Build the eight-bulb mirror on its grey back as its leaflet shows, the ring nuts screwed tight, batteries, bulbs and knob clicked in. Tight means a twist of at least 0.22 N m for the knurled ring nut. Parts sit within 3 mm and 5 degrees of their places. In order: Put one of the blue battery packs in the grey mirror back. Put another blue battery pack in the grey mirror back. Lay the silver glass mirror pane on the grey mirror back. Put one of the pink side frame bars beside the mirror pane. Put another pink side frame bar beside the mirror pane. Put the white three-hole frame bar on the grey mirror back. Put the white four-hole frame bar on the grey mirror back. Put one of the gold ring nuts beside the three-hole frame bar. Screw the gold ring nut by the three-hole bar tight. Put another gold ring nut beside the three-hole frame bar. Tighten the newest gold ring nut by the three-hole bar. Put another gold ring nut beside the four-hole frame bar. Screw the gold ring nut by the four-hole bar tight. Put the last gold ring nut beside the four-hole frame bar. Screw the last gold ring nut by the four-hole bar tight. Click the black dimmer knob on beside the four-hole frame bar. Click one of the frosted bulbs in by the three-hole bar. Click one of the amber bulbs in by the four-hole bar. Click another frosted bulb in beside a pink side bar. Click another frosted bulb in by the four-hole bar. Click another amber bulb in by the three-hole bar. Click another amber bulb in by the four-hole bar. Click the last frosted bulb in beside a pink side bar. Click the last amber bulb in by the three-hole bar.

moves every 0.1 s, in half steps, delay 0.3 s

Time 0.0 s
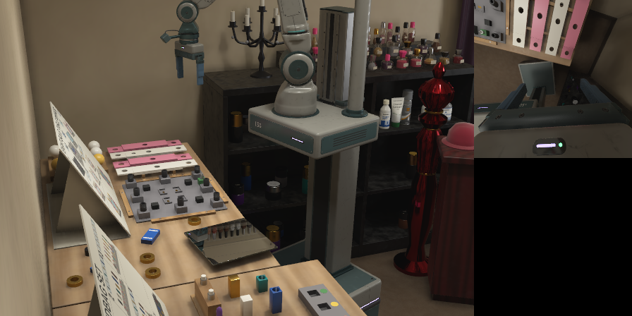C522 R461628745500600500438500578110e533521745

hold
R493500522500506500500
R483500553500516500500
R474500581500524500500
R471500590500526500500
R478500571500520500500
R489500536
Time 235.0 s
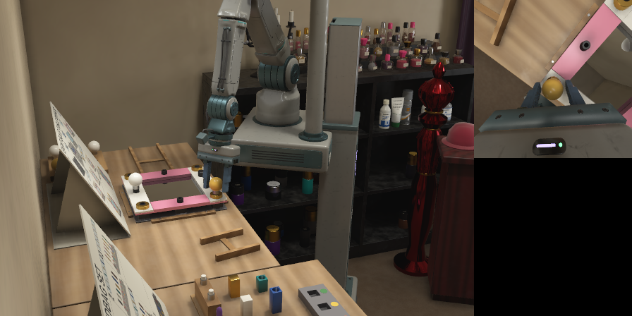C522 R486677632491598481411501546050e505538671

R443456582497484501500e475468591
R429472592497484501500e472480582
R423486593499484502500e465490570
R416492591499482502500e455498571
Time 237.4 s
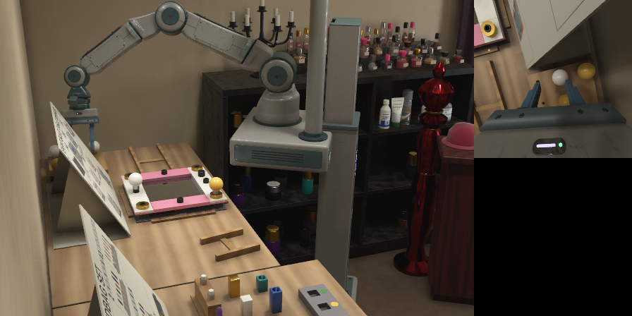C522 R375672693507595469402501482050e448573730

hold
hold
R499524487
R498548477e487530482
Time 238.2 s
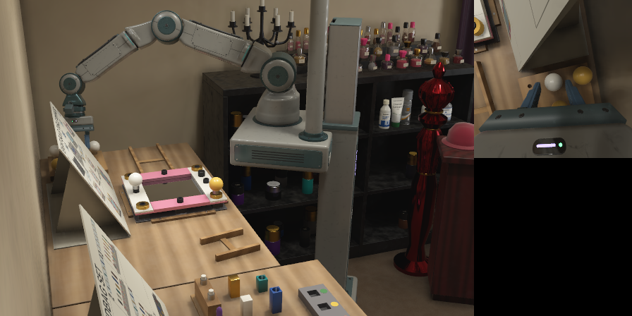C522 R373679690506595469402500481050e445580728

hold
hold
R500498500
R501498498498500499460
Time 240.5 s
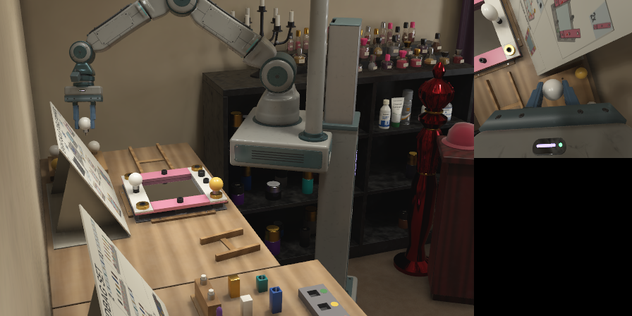C522 R384650690501595468400500494037e459555729

R629504469499522497500
R626514455500520500500
R617524440500520500500
R609530430501522498500
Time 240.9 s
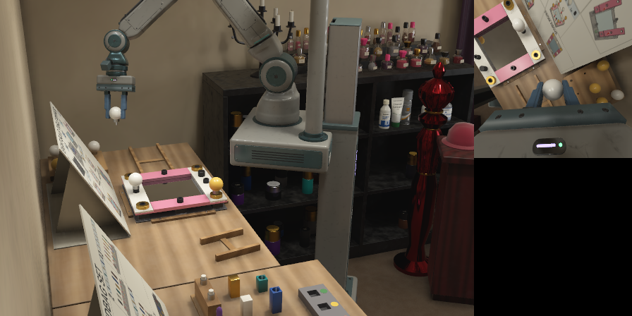C522 R410644689497595468400500509037e479536729

R601534417499522497500
R590538408498522499500
R578542400500520500500
R568546394500520500500
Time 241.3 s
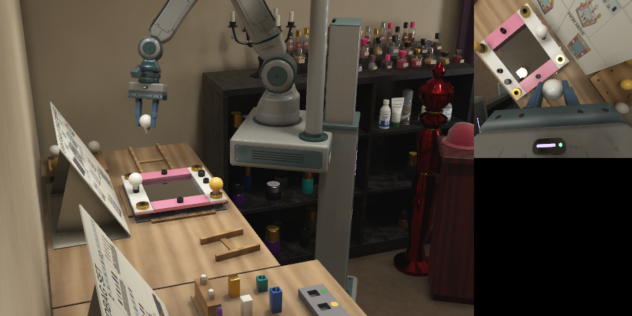C522 R434648678492595469403500524037e492528723

R559546386500520500500
R548546381500522500500
R537544376500522500500
R529544376500522500500
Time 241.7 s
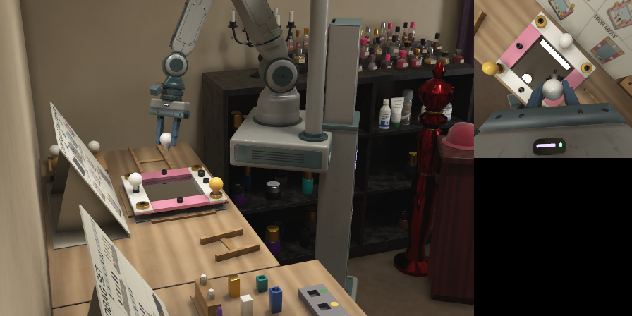C522 R450656659488595471408500538037e494529710

R519540381500520500500
R512534396500516500500
R505520437499510502500
R503506476
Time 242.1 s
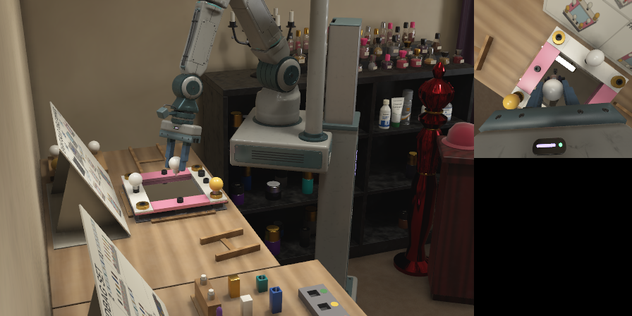C522 R458666635484595473415500552037e496535685

hold
hold
hold
R505514508
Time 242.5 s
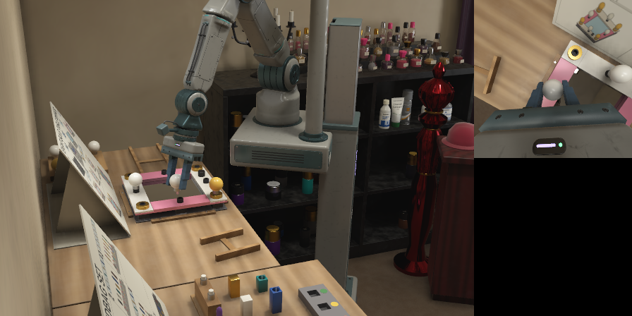C522 R460670620481595475419500559037e501541671

R509526515
R507530514
R503520507
R502520501
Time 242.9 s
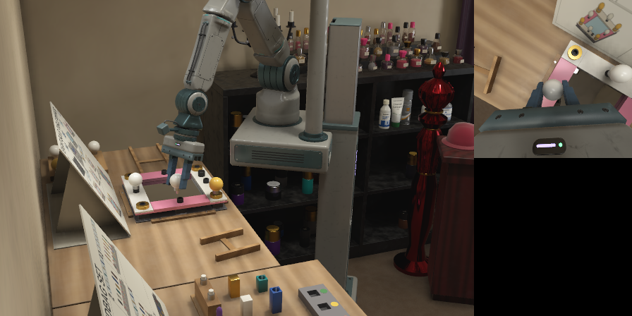C522 R460671621481595474419500559037e500541671

R500524500
R498528499
R498524499
R498526499
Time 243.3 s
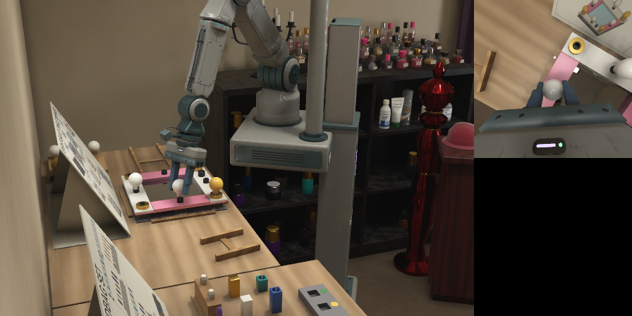C522 R461676623481595474419500559037e497543670

hold
hold
R499512502
R501500503
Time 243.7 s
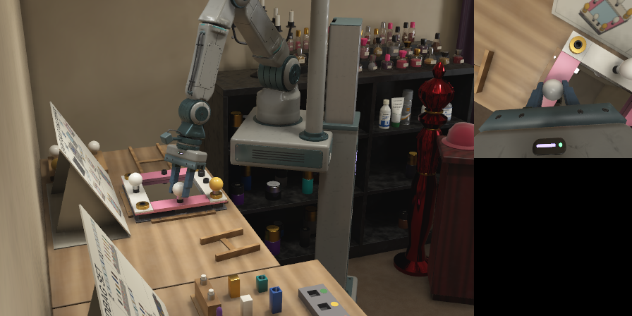C522 R461677622481595474419500559037e496544669

R501498503
R501496503
hold
hold
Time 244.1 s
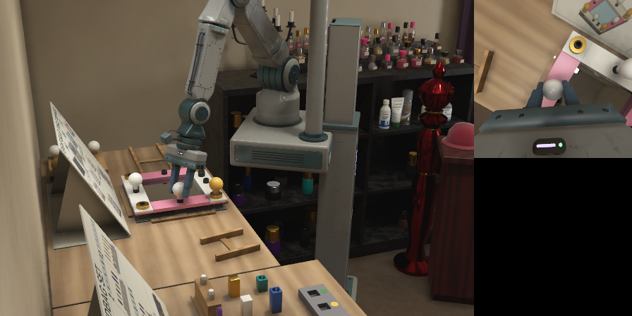C522 R461677622481595474419500559037e496544670

R500500500500500500500
hold
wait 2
R500500500500500500513
hold
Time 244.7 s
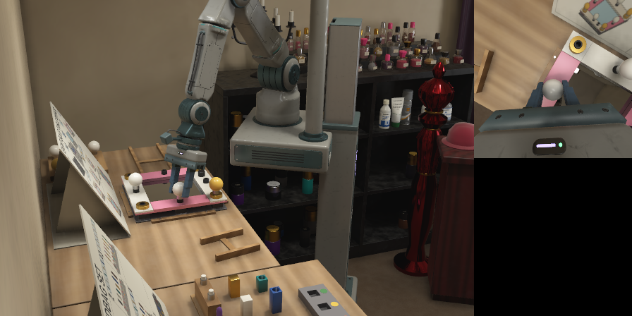C522 R461677622481595474419500559037e496544669

hold
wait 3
R501462503
R496428507501502498500
R479416529501510498500
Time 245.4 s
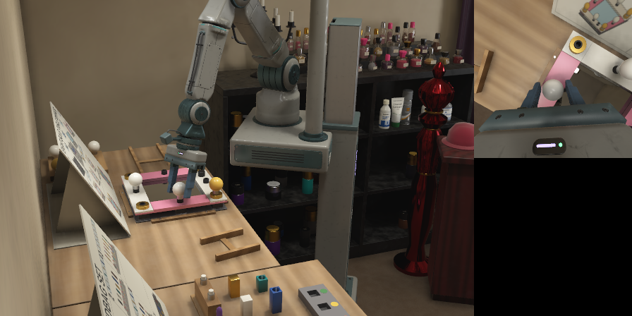C522 R461677622481595474419500559050e497544669

R456434557501518498500
R432460584501524498500
R418478602504528498500
R411492609504528498500
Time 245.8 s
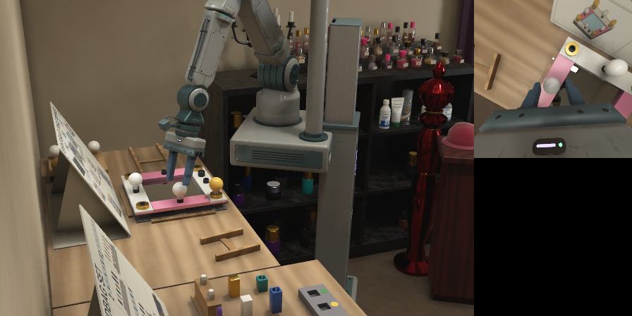C522 R460666624481595475421500561050e502537675

R411498609502528497500
R413504610501528498500
R413508610501528498500
R414512609504528498500
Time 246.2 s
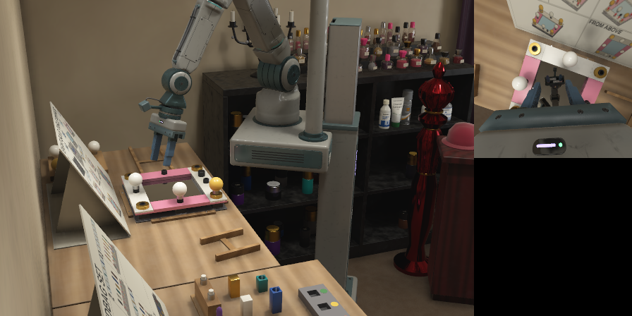C522 R445661643478596480433500574050e499534685

R414512609502528497500
R415514610502528497500
R415514610501530498500e449526524
R415516610501530498500
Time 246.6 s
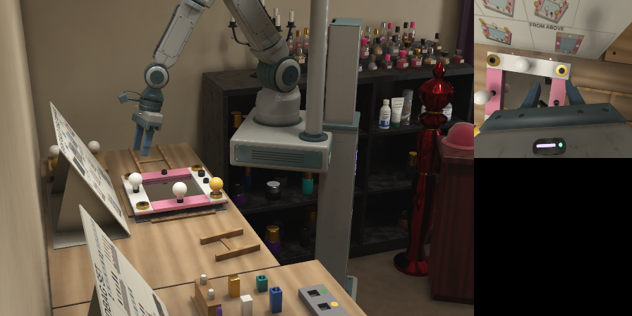C522 R427662665477596486449500586050e489535693

R415518607501528498500
R414518609502528497500
R414520609502528497500
R416520605501528498500
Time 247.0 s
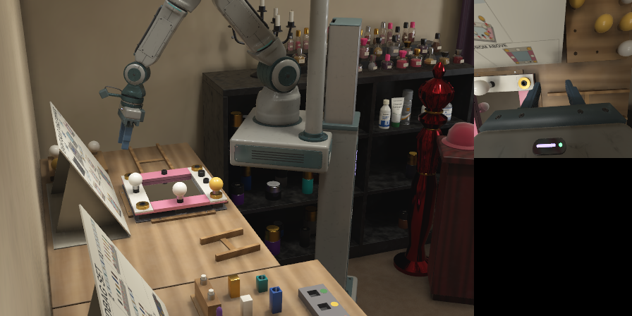C522 R410665687476597491467501594050e478540699

R418520606501528498500
R424518601501526498500
R433518586501522498500
R460510551500514500500
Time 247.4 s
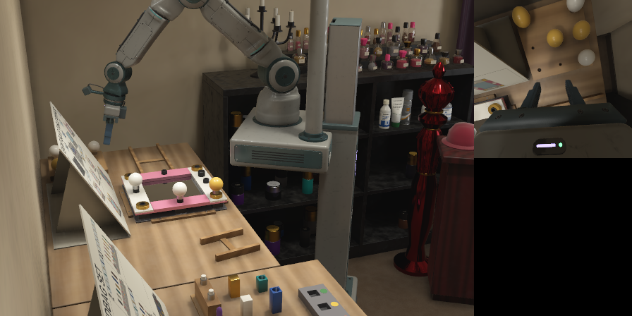C522 R392669708478597497486500599050e466549705

R485504519
R499498502
hold
hold
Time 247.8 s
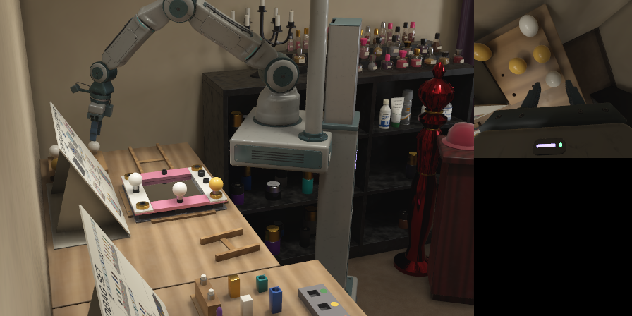C522 R379672725479598500502500600050e457559711

hold
hold
R499498497
hold
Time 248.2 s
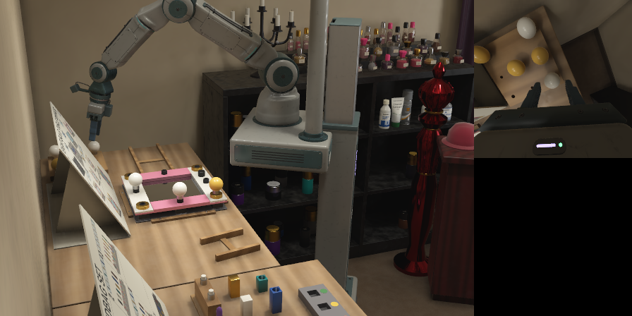C522 R379672726479598500502500600050e457559711

hold
hold
R498528499
R496554500
R493566500
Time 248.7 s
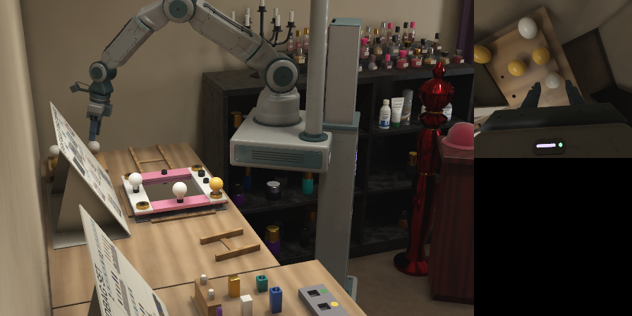C522 R379672725479598500502500600050e457559711

R491552499
R496532500
R497514501
hold
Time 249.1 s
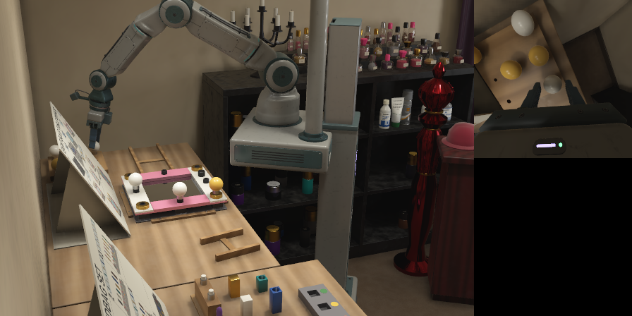C522 R378680725479598500502500600050e454564711

R500500500
R500500500500502500460
R500500500500502500460
R502500501500500500461
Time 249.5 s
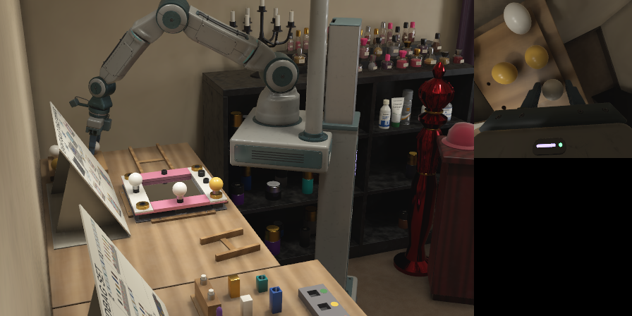C522 R377685725479598500502500600050e452567712

hold
hold
R500500500
hold
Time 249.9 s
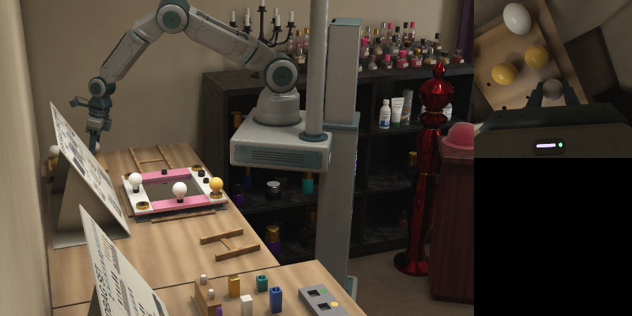C522 R377685725479598500503500600037e452567711

hold
R500476500e509488489
R505450496500498500500
R532438476500490500500
R565446454500482500500
R593460433500476500500
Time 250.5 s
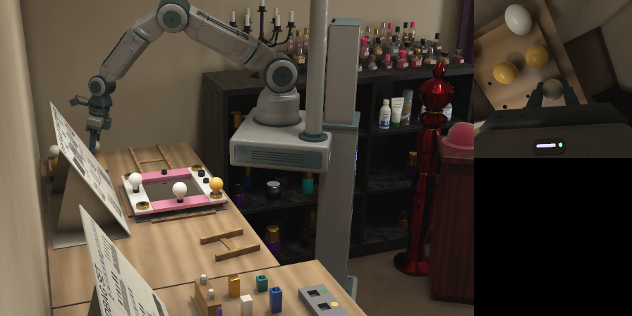C522 R377682725479598500502500600037e452566711

R606472423500472500500
R612486418501470498500
R612490418501470498500
R615494417498472499500
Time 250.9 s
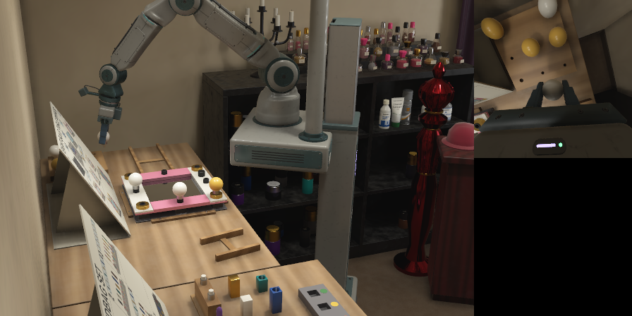C522 R391672715478598498489500599037e462553708

R615494417498472499500
R615496417498472499500
R613498416501470498500
R615500417501470498500
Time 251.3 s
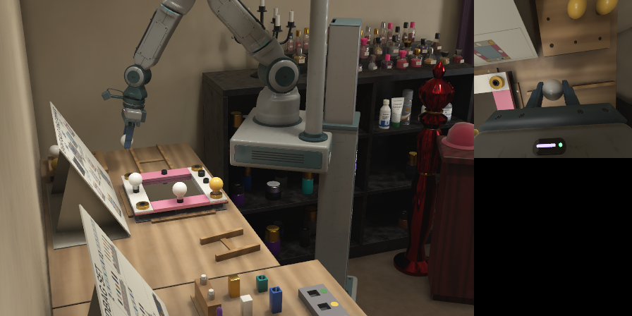C522 R414670699479598493469500595037e474542705

R615500417500470500500
R615500417498472499500
R615502417498472499500
R615504417498470499500
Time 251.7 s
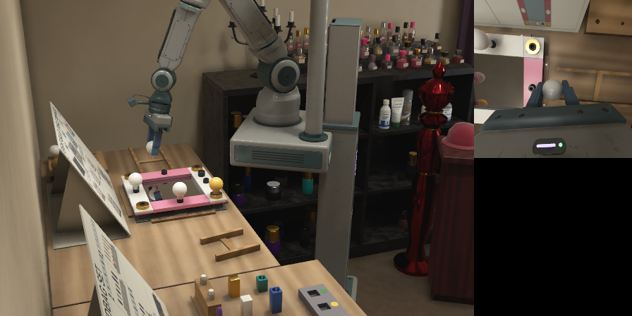C522 R437670682481598490450500587037e485535701

R614504419500470500500
R608502424500474500500
R593502433501478498500
R557502458498486499500
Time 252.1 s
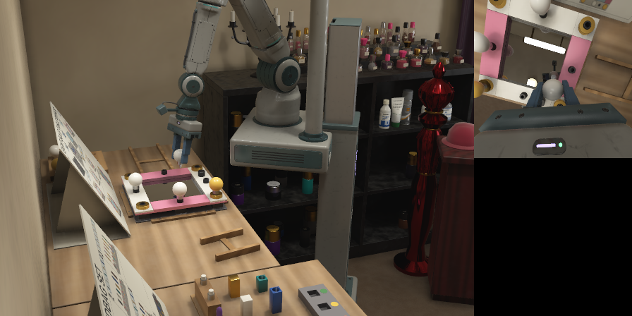C522 R460670665483598485434500575037e495532695

hold
hold
hold
hold
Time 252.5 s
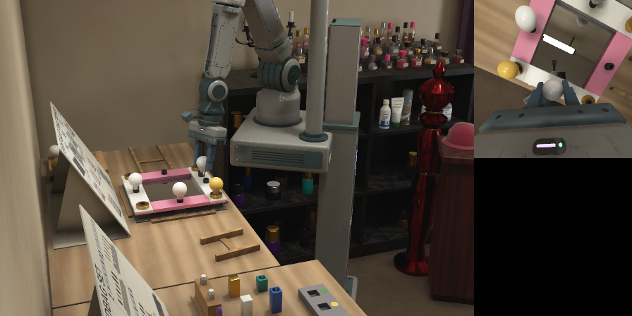C522 R476671654486598483424500565037e504531686

R506510506
R511520512503498499500
R510524511
R507520504500500500500
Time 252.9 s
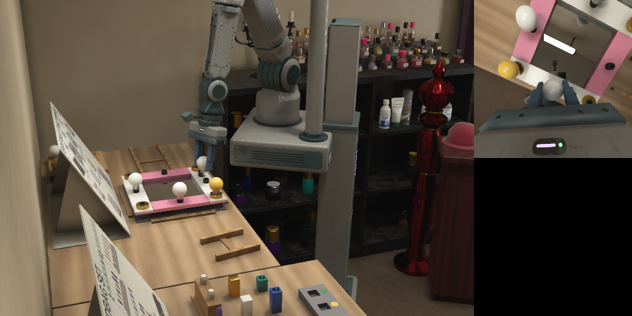C522 R476671655486597483424500565037e503531687

R502520501
R502524501
R500526500
R498524499
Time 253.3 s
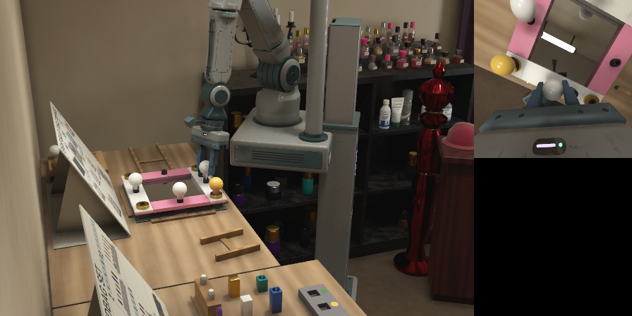C522 R478675656486598484424500565037e500533685

R499522497
hold
hold
R500510500
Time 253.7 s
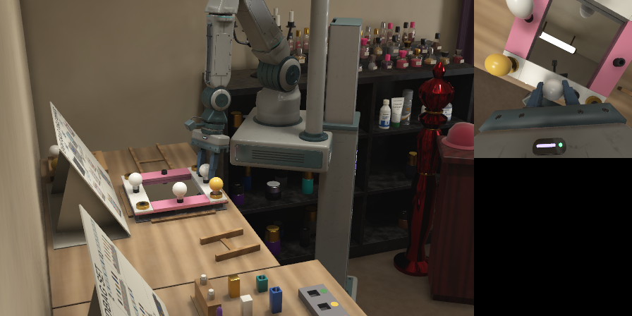C522 R478678656485597483424500565037e496535684

R500500500
R502496501
hold
hold
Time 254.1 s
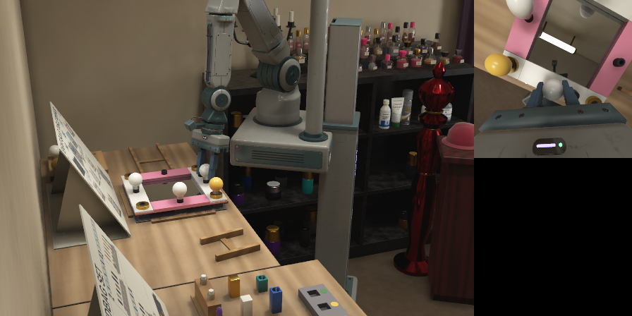C522 R478678656485597483424500565037e497535684

R502498501501500498513
R502500501
hold
hold
hold
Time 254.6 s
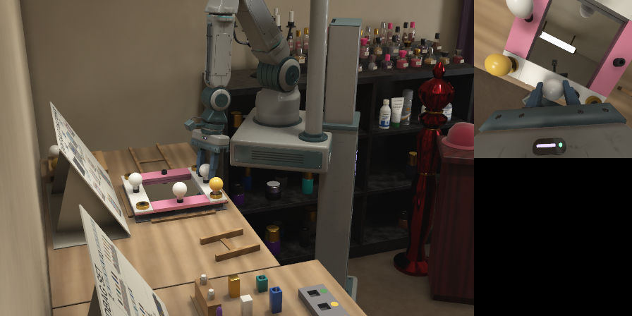C522 R478678656486598484424500565050e497535684

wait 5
R499468502
R495436504499498502500
R479416522499490502500
R455422547499482502500e541460584
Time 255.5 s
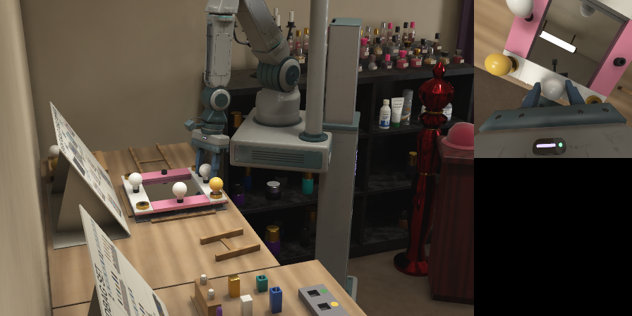C522 R478677656486598484424500565050e497535684

R421442568499476502500e505474581
R403464578497474501500e474492571
R390484579497474501500
R382496576499472502500
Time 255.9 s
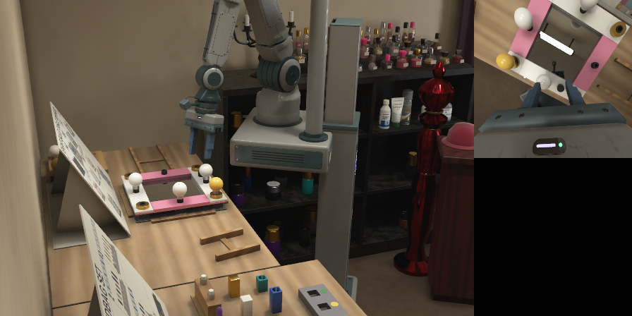C522 R472662662487597482419500559050e508527696

R378502569498472503500
R376508561498472503500
R373512554497472501500
R371516546497474501500
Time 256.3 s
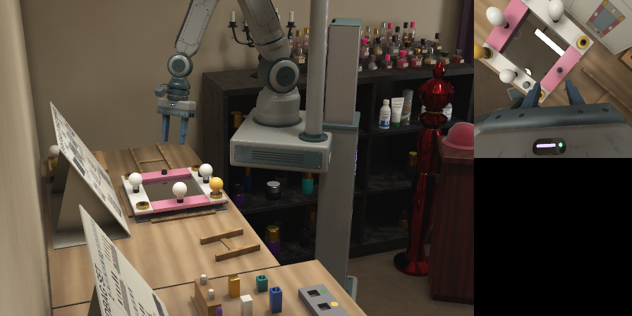C522 R449659678490597478409500542050e499527709

R368518539497474501500e413556520
R366520531498474503500e413564513
R366522521498472503500
R365522514496474502500
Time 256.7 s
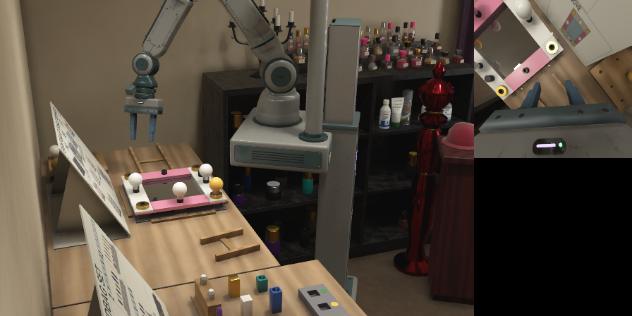C522 R424661688494596474403501524050e482535717

R365524506497474501500
R365524499497474501500
R370524488497474501500
R376524482496476502500
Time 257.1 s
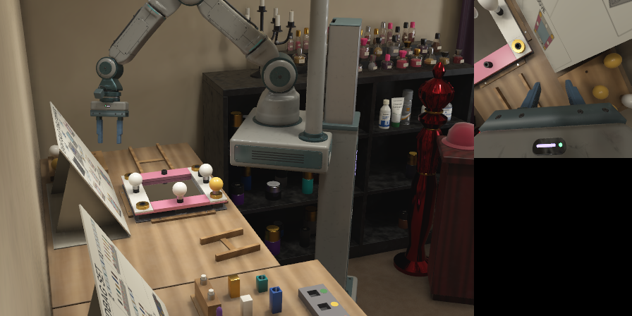C522 R396665692499596471400500506050e464549720

R397520479498480503500
R419516479499484502500
R432510476497486501500
R450510482497490501500
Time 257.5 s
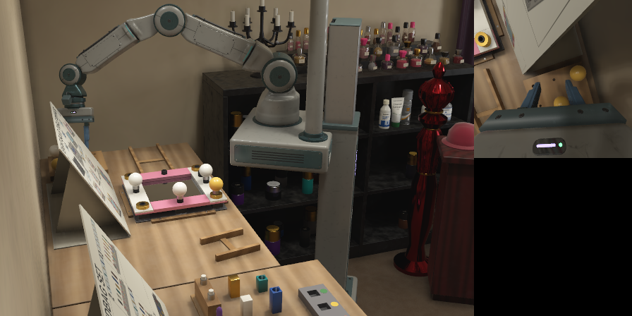C522 R371670690504595470401501488050e448573720

hold
hold
R498496499501500503500
hold
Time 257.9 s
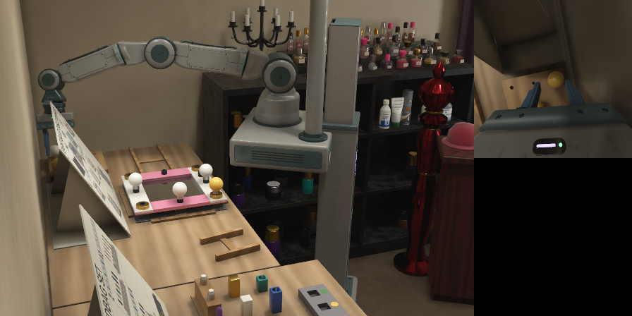C522 R359673687508595469402501479050e440597716

R498500499
R500498500502504501500
R498496499511520502500
R497496498518534502500
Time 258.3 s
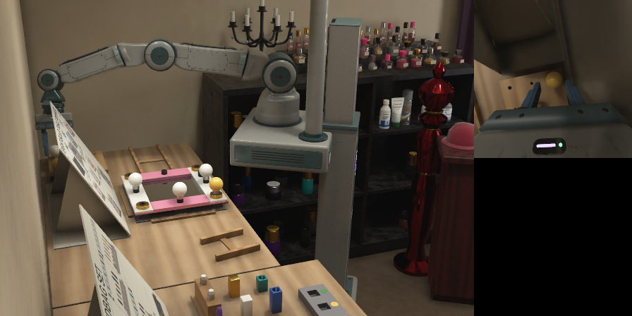C522 R358673686507595470402500479050e440599716

R498496499515530503500
hold
hold
hold
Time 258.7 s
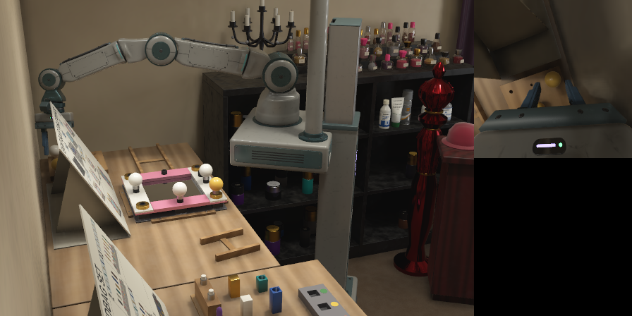C522 R358672686501597476400500494050e441594713

hold
R502524494
R501548487
R503560485
R500550488
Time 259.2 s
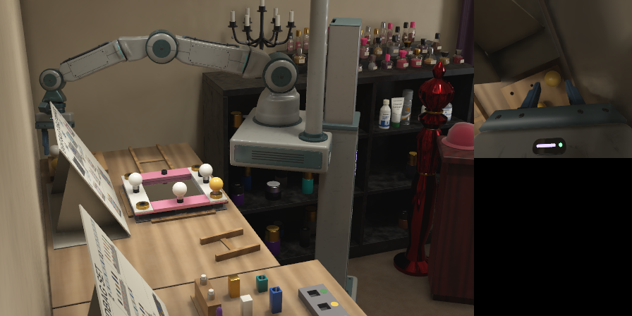C522 R358673686500598478400500497050e442592712

R502532494
R500514496
hold
hold
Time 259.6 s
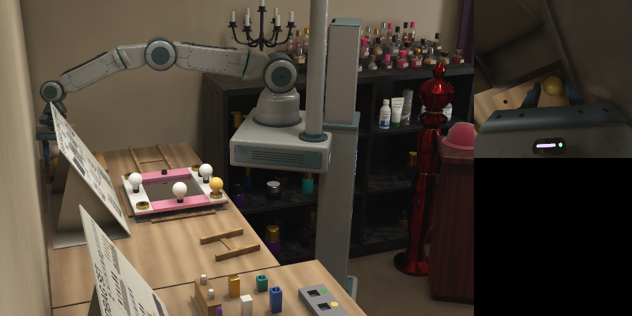C522 R358682684500598478400500497050e440598711

R500500500501500498460
R500500500501500498460
R500500500500500500461
hold
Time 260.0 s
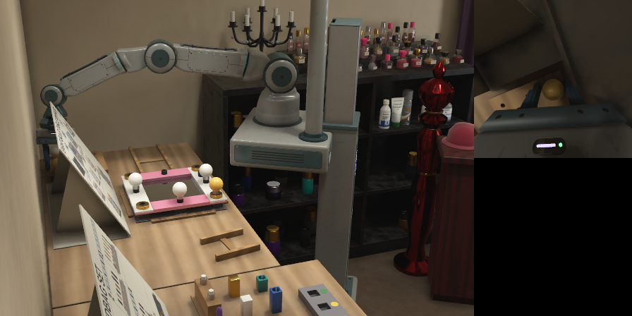C522 R358684683500597478400500497050e440599711

hold
hold
R500476500
R504450505
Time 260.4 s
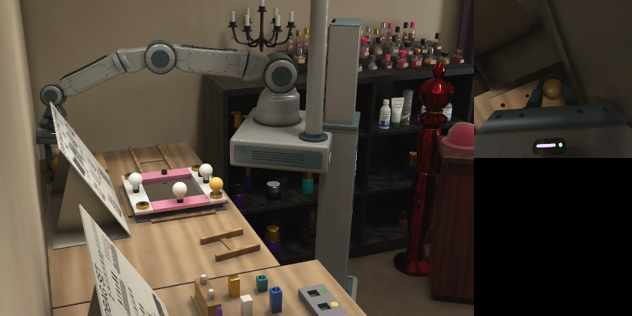C522 R358684683501598478400500497037e440600710

R525432528500502500500e521410509
R553432555500504500500e536372525
R582434565500512500500
R600440552501520498500
